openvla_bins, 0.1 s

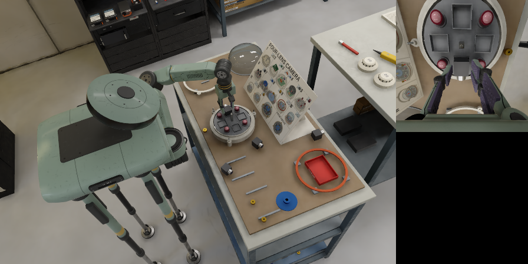R 144 -126 1576, 14 59 80, -93 36 -10, 40. Base. Camera 1312, -14 -59 -80

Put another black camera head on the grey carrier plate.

126 134 112 127 125 124 86 128 128 128
